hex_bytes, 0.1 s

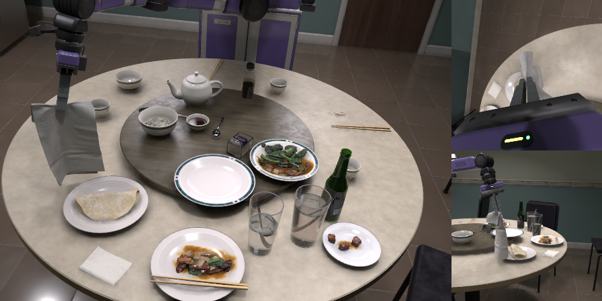R -385 583 960, -18 94 -28, -34 21 92, 7. Camera 822, 4 59 81, 100 -6 0

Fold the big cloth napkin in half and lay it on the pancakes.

78D720802846810844F3A
